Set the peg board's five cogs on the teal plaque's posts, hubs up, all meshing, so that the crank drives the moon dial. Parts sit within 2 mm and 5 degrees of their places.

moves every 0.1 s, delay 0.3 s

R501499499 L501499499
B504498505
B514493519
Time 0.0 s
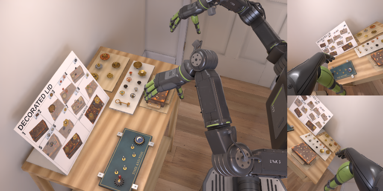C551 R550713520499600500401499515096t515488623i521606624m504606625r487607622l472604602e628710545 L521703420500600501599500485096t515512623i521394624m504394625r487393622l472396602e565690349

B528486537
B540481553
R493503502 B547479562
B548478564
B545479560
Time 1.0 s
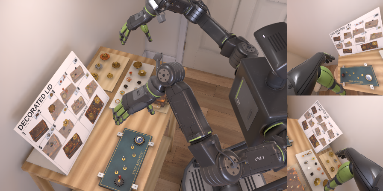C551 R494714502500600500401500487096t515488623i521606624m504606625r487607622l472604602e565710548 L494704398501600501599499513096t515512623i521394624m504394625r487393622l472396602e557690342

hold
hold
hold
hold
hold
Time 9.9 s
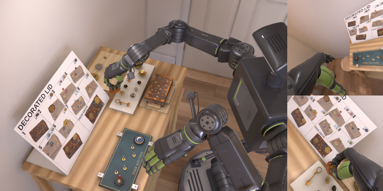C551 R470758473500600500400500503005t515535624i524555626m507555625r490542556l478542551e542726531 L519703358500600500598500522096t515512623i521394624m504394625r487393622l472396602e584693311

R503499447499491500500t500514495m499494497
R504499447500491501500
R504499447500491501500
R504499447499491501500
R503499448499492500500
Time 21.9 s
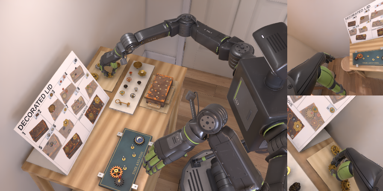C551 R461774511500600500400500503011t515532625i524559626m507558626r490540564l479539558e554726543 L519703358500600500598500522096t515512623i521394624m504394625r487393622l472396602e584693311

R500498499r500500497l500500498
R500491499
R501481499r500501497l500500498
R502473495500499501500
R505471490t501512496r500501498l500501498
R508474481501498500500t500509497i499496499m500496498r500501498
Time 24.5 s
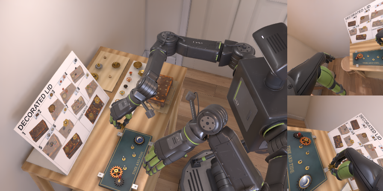C551 R480758422496600504405497469006t515535624i523557625m506555625r490543556l478542551e528719501 L519703358500600500597500522096t515512623i521394624m504394625r487393622l472396602e584693311

R506507454500496501500
R505512463t500511497i499495498m500495498
R504515473499498501500t500513496i499494498m500494497
R503515484t500511497
R502513494t500509497i499495499m500495498
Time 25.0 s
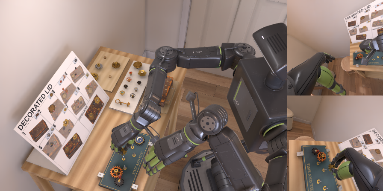C551 R483760394495600506408497460006t515535624i523557625m506555625r490543556l478542551e527718476 L519703358500600501597500522096t515512623i521394624m504394625r487393622l472396602e584693311

R501509499
R501505501i499496498
hold
hold
R501499501
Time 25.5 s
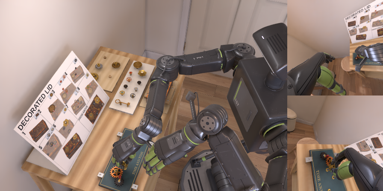C551 R483768386494600505409497459006t514535624i524557626m506555625r490543556l478542551e528722469 L519703358500600501598500522096t515512623i521394624m504394625r487393622l472396602e584693311

hold
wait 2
R501498502
R501498503
hold
hold
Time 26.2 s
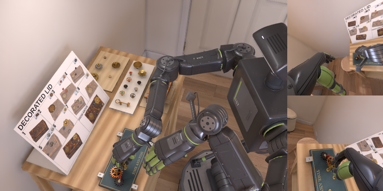C551 R484768386494600505409496459006t514535624i524557625m506555625r490543556l478542551e528722469 L519703358500600501598500522096t515512623i521394624m504394625r487393622l472396602e584693311

hold
R500500502499504499500
R501500503497509496500
R501502503496510495500
R501503503
R501504502
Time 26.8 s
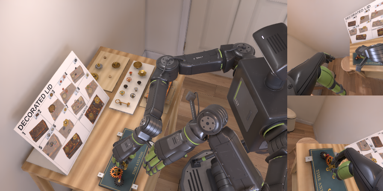C551 R483768386495600504408497461006t514535624i524557625m506555625r490543556l478542551e528722469 L519703358500600501598500522096t515512623i521394624m504394625r487393622l472396602e584693311

R501505501
R501505501
R501505501
R501504501
R501505501
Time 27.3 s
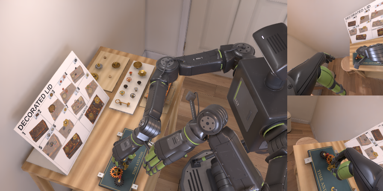C551 R484771387499600501405500469006t514535624i524557625m506555625r490543556l478542551e528724469 L519703358500600501598500522096t515512623i521394624m504394625r487393622l472396602e584693311

R501504501
R501504501500499500500
R501503502500496500500
R500503502500494501500
hold
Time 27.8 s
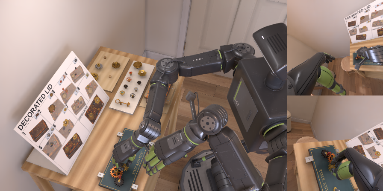C551 R484774387499600501405500469006t514535624i524557625m506555625r490543556l478542551e528726469 L519703358500600501598500522096t515512623i521394624m504394625r487393622l472396602e584693311

R501499501500499500500
Rt501509497i500497499m500494497
hold
Rt500505499i500498500m500496499
R501498501t500501500i499500500m500499500
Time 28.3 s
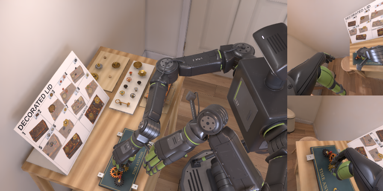C551 R484775387499600501407499464006t514535624i524557625m506555625r490543556l478542551e528726470 L519703358500600501598500522096t515512623i521394624m504394625r487393622l472396602e584693311

Rt500498500i499502500m500502500
R501498501t500497500i500504500m500504500
R501495501t500493500i500508500m500511500r500499501l500499501
R501488502t500490500i500512500m500514500r500497503
R501480503t500493500i500508500m500510500r500498506l501498505
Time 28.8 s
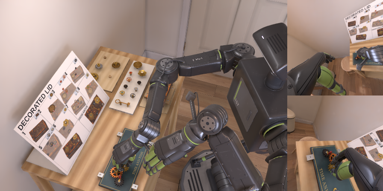C551 R484775387499600501407499464009t515533624i524559625m506556625r490543556l478542551e528726470 L519703358500600501598500522096t515512623i521394624m504394625r487393622l472396602e584693311

R500475506l501499504
R499473511500501500500r500500503l501498504
R498475520500502500500r500500502l501499503
R498480530500503500500r500500502
R497484541500504500500r500500502e498498536
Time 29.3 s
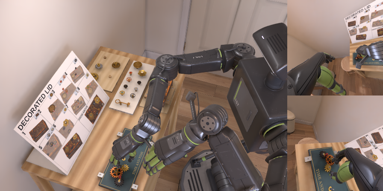C551 R484767388499600501407499464031t515524624i524570625m506570625r490540562l479539555e528722471 L519703358500600501598500522096t515512623i521394624m504394625r487393622l472396602e584693311

R497489548500504499500r500500502l500500501
R496494552500505499500r500500502
R496496554500506500500l500500501
R496498555500506500500l500501501
R496499553500506499500
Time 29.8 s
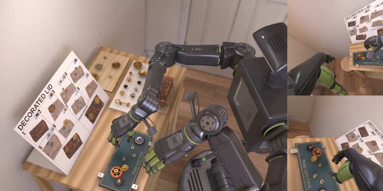C551 R482758407499600501405499470031t514524624i524570625m506570625r490540565l479538558e527719486 L519703358500600501598500522096t515512623i521394624m504394625r487393622l472396602e584693311

R496499554500507499500
R496499553500507499500
R496499554500507500500
R496499554500508500500
R496499554500508500500
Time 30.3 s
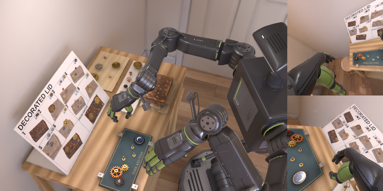C551 R479758436499600501402499482031t514524624i524570625m506570625r490540566l479539559e531719510 L519703358500600501598500522096t515512623i521394624m504394625r487393622l472396602e584693311

R495499553500507499500
R493499553500507499500
R491499552500508500500
R489499551500507500500
R486499550500507500500
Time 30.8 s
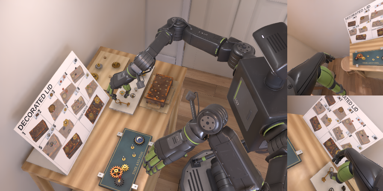C551 R477758465500600500400500495031t514524624i524570625m506570625r490540566l479539559e541720529 L519703358500600501598500522096t515512623i521394624m504394625r487393622l472396602e584693311

R483499545500506500500
R480499539500505500500
R477499534500505500500
R474499528501505501500
R471499521501504501500
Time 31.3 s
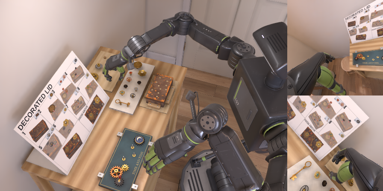C551 R469758491500600500400500508031t514524624i524570625m506570625r490540566l479539559e550720540 L519703358500600500598500522096t515512623i521394624m504394625r487393622l472396602e584693311

R467500517500504501500
R461502516500504500500
R461506514500503500500
R467512511501503501500
R477516508
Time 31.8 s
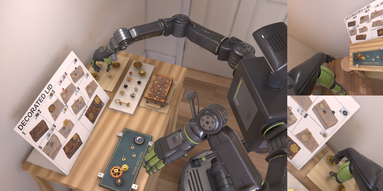C551 R453759504501600499401501516031t514524624i524570625m506570625r490540566l479539559e546720536 L519703358500600500598500522096t515512623i521394624m504394625r487393622l472396602e584693311

R488515504
R496512501
R500508500500500501500
R501505500
hold
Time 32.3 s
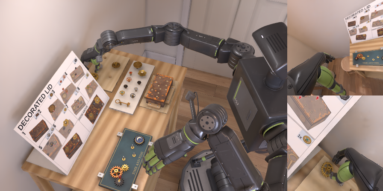C551 R439766509501600500402501519031t514524624i524570625m506570625r490540566l479539559e537722523 L519703358500600500598500522096t515512623i521394624m504394625r487393622l472396602e584693311

hold
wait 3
R501498498
hold
hold
hold
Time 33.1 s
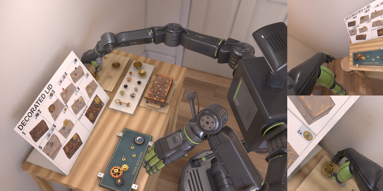C551 R439768509500600500402500519031t514524624i524570625m506570625r490540566l479539559e537724523 L519703358500600500597500522096t515512623i521394624m504394625r487393622l472396602e584693311

R502503499t501505500i500496500m500495500
R503508498
R502512499t500505500i500496500m500495500
R501512500t500504500i500496500m500495500
R501508500t500504500i500496500m500495500
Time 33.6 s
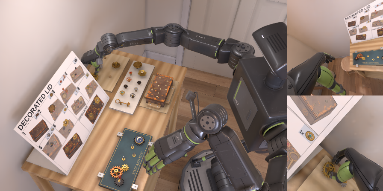C551 R439769508500600500402500519026t515526624i524568625m506568625r490540566l479539559e537724523 L519703358500600500598500522096t515512623i521394624m504394625r487393622l472396602e584693311

Rt500504500i500496500m500495500
R502500500t500504500i500496500m500495500
Rt500505500i500496500m500495500
R501500500t499500500i500496501m500499500
Ri500496500
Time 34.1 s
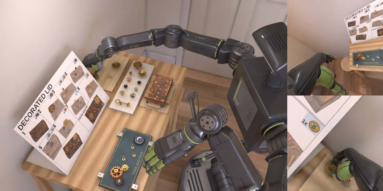C551 R439773508500600500402500519014t515532625i524561625m507560626r490540566l479539559e538726523 L519703358500600500598500522096t515512623i521394624m504394625r487393622l472396602e584693311

R501499500t500500499i500494500
Ri500494499
Rt500502499i500498499m500498499
Rt500508498i499499499m499495498r500500499l500500499
Rt501513497i499498499m499493497r500500497l500500497
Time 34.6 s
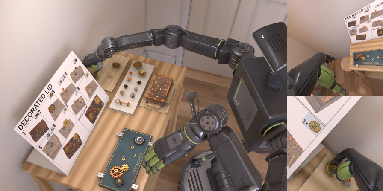C551 R439774508500600500402500519009t515533624i524554626m507559626r490540566l479539559e538726523 L519703358500600501598500522096t515512623i521394624m504394625r487393622l472396602e584693311

Rt501511498m500494498l501500497
R501497500t500509497r500500497
R501490500i499497498m500494497r500500497l501501498
R501481500t499508497l500500498
R505473498i499497499r500500497l500500498
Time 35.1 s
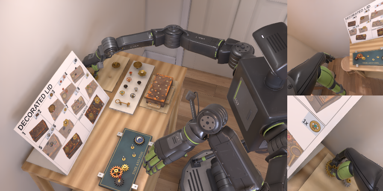C551 R440773508500600500402500519006t516535624i524553625m506559626r490540563l479539557e538726523 L519703358500600500598500522096t515512623i521394624m504394625r487393622l472396602e584693311

R511470496500498500500r500500497l500500498
R521473493500497500500
R529479491500497500500r500501498l500501498
R536486488500496499500
R539492486500495499500t500511497m499492497
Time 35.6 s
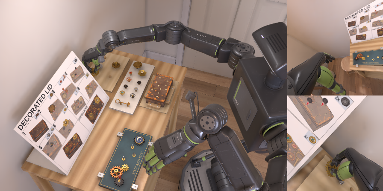C551 R442762507500600500402500517006t515535624i523553625m506559626r491540559l479540553e539722526 L519703358500600500598500522096t515512623i521394624m504394625r487393622l472396602e584693311

R538496483500495499500t500512496i499496498m499492496r499501499l500501499
R533499481499495499500t500513496m500491496
R529500475499494499500t500512496m500491496r499501499
R526500470500494499500r500501499
R523499462500493499500
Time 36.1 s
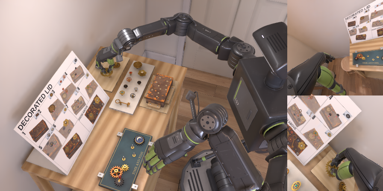C551 R461757500500600501400500510005t515535624i523552624m506558626r490541557l479541552e548720538 L519703358500600500598500522096t515512623i521394624m504394625r487393622l472396602e584693311

R521499456500492499500
R518499452500492499500t499508498i500499500m500493497r500501499
R514498451500492499500
R511498448500491499500
R509499447500490499500m499493497e479496474
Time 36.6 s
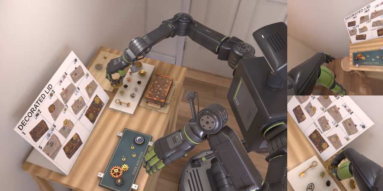C551 R473758481501600501400501497005t515535624i523552624m506558626r490542556l478542551e549721539 L519703358500600500598500522096t515512623i521394624m504394625r487393622l472396602e584693311

R507499447500491499500
R506498447499491500500
R506498447499491500500
R506499448500491500500
R506499447500492500500
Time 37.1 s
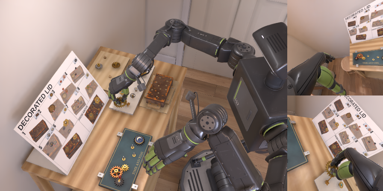C551 R478758453502600501402503481006t515535624i524553625m506559626r490543556l478542551e539719526 L519703358500600500598500522096t515512623i521394624m504394625r487393622l472396602e584693311

R505499448500493500500
R505499448500493500500
R506500448500493500500
R506503450499494500500
R505507452499495500500
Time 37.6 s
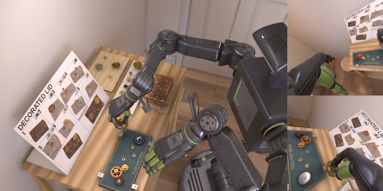C551 R480758424503600502406503466006t515535624i524553625m506559626r490543556l478542551e530719505 L519703358500600500597500522096t515512623i521394624m504394625r487393622l472396602e584693311

R504512460500496500500t499510497m500492496
R504515471500497501500t499511496i499498499m500491496
R503514484499499501500t499513496i499497499
R502512494t499508497i500499499m499493496
R500509499m499492496
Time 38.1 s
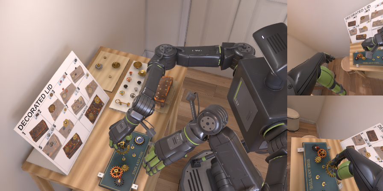C551 R482762399504600503410504457005t515535624i524553625m506559626r490543556l478542551e526719483 L519703358500600501597500522096t515512623i521394624m504394625r487393622l472396602e584693311

R501505500
R501502501
hold
hold
R501498501
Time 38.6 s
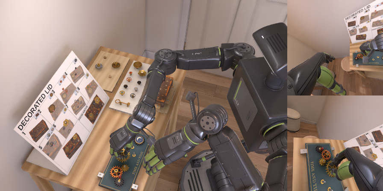C551 R482767396503600502410503457006t515535624i524553624m506558625r490543556l478542551e527723479 L519703358500600501598500522096t515512623i521394624m504394625r487393622l472396602e584693311

Ri500500501
hold
hold
R501499502
hold
hold
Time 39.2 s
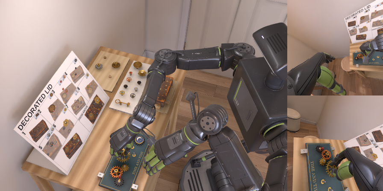C551 R482768396503600502410503457006t515535624i524553625m506558625r490543556l478542551e527723479 L519703358500600501598500522096t515512623i521394624m504394625r487393622l472396602e584693311

hold
R501500502497499501500
R502502504492496502500i499499499
R503503505490496503500
R502504504
R501504501498499500500
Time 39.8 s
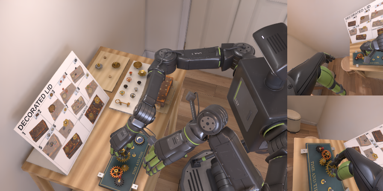C551 R482768396502600499410501456006t515535624i524553625m506558625r490543556l478542551e527723480 L519703358500600501598500522096t515512623i521394624m504394625r487393622l472396602e584693311

R501505499
R501499500500500500500
Rt499510497i500498500
hold
hold
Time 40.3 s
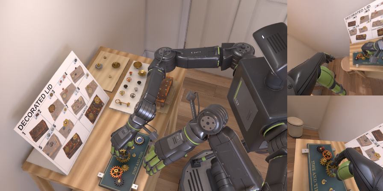C551 R482770397500600491412496453006t514535624i523553625m506558625r490543556l478542551e527727486 L519703358500600501598500522096t515512623i521394624m504394625r487393622l472396602e584693311

hold
hold
Rt499509497i500499499
Rt499508498
R501499501499501499500
R501500501499501498500i499500500
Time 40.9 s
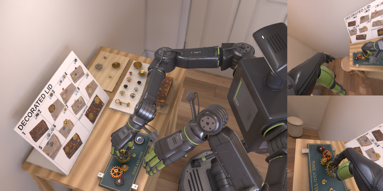C551 R483770397500600491412496453005t514535624i524553625m506558625r490543556l478542551e527727486 L519703358500600501597500522096t515512623i521394624m504394625r487393622l472396602e584693311

R501502501
R501504501
R501505501
R501505501
R501505501
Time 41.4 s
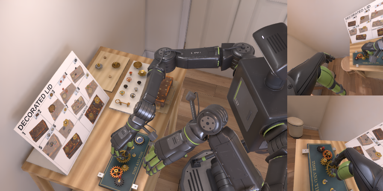C551 R483771396502600491411497454006t514535624i523553625m506558625r490543556l478542551e527727486 L519703358500600501598500522096t515512623i521394624m504394625r487393622l472396602e584693311

R501505501
R501505502
R501504502499501500500
R501503501499502500500
R501502501
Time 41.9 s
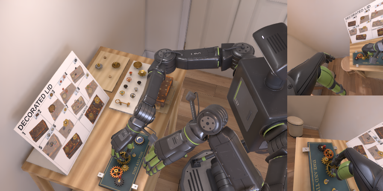C551 R483774396502600491411497454006t514535624i523553625m506558625r490543556l478542551e527729486 L519703358500600501598500522096t515512623i521394624m504394625r487393622l472396602e584693311

hold
Rt499510497i500498499
Rt499511496i500497499m499491496
Rt499512496
Rt500506498i500499499m500496498
R501499502t500499500i500501500m501500500
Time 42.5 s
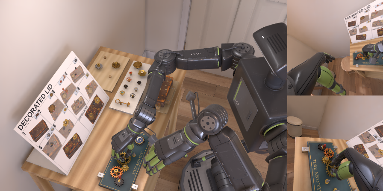C551 R483775396502599490411497455006t514535624i523553625m506558625r490543556l478542551e527730486 L519703358500600501598500522096t515512623i521394624m504394625r487393622l472396602e584693311

R501498502t500497500i500503500m501502500
Rt500495500i500505500m500504500
R501493501t500488500i500515500m500511499r500498502l500499501
R501486501i500516501m500511500r500499503l501497503
R500478502t500494500i500510501m500506500r500500505l500498505
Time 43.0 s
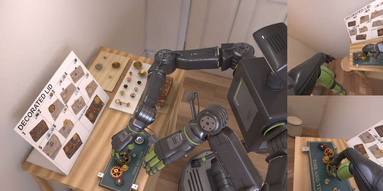C551 R483775397502599490411497455008t515534624i524554625m506560626r490543556l478542551e527730486 L519703358500600501598500522096t515512623i521394624m504394625r487393622l472396602e584693311

R500474506500501500500r500499506
R499473514501502500500m500499500r500499503l500500502
R498477523501503500500r500500502l501500502
R497481534500505500500r500500502
R496486543500506500500
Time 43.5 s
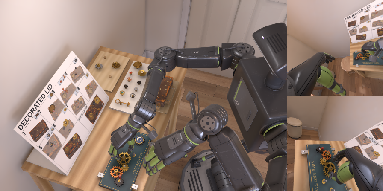C551 R482767397502599490410497456032t515523624i524570625m506571625r490541561l478539556e527725487 L519703358500600501598500522096t515512623i521394624m504394625r487393622l472396602e584693311

R495490549501508499500r500500502l500500502
R495494551502509499500r500500502
R494496553501509500500 L501499501
R494498553501510500500
R494499553502511499500
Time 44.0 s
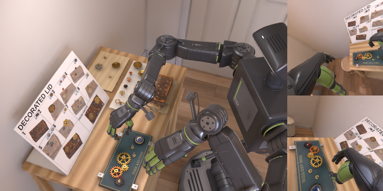C551 R480759416501600491406498465032t515523624i524570625m506570625r490541564l479539558e529721501 L519703358500600501598500522096t515512623i521394624m504394625r487393622l472396602e584693311

R495499552502511499500
R495499552502511499500
R494499553502512500500
R493499552501512500500
R492499552501512499500
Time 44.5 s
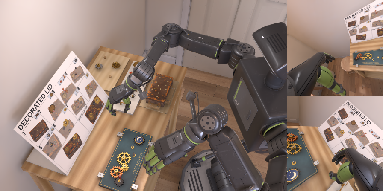C551 R477758444500600493401499483032t515523624i524570625m506570625r490541566l479539559e536720520 L519703358500600501598500522096t515512623i521394624m504394625r487393622l472396602e584693311

R490499551502511499500
R489498551502511500500
R487498551502512500500
R485499550502512500500
R483499550502511500500
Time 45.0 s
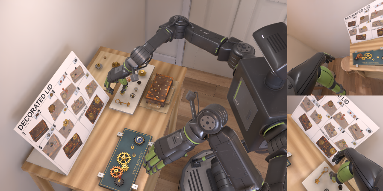C551 R473758472500600495400500505032t515523624i524570625m506570625r490541566l479539559e544720534 L519703358500600501598500522096t515512623i521394624m504394625r487393622l472396602e584693311

R481499548501510500500
R477499547501510500500
R474499545502509500500
R473501543502508500500
R473503541501507500500
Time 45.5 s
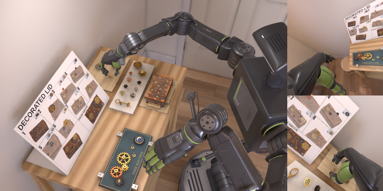C551 R464758499500600498403500525032t515523624i524570625m506570625r490541566l479539559e549720539 L519703358500600500598500522096t515512623i521394624m504394625r487393622l472396602e584693311

R476508536501506501500
R481513528501504501500
R488515518501502501500
R494513509
R498510503
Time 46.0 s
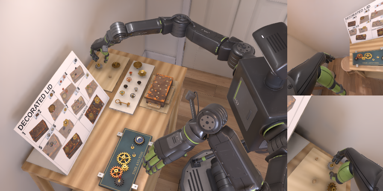C551 R450760523501600499408501539032t515523624i524570625m506570625r490541566l479539559e545720535 L519703358500600500598500522096t515512623i521394624m504394625r487393622l472396602e584693311

R500506500
R501503499
hold
hold
R501498499
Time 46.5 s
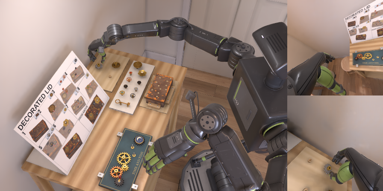C551 R446767528500600500409500541032t515523624i524570625m506570625r490541566l479539559e544723533 L519703358500600500598500522096t515512623i521394624m504394625r487393622l472396602e584693311

hold
hold
R501498498
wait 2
R501499499i500498500m500499500
R501504499t500504500i500495500m500495500
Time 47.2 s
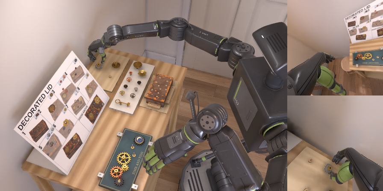C551 R446767528500600500409500541032t515523624i524570625m506570625r490541566l479539559e544723533 L519703358500600500598500522096t515512623i521394624m504394625r487393622l472396602e584693311

R501509499i500495500
R501513499t500504500i500494500m500495500
R501513499t500503500i500494500m500495500
R501509499t500503500i500494500m500495500
R501504500t500503500i500494500m500495500
